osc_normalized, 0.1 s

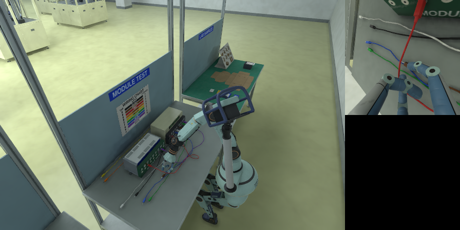R 362 346 62, 15 57 -80, -21 -78 -59, 30, tips 0 28 102, 18 10 147, -17 11 146. Base. Camera -198 1156 1350, 40 -68 -61, -87 -50 -1

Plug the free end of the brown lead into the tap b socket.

[-0.009, -0.013, -0.052, -0.003, 0.000, 0.059, 0.57, 0.000, 0.000, 0.000, 0.000, 0.000, 0.000, 0.000, 0.000, 0.000, 0.000, 0.000, 0.000]
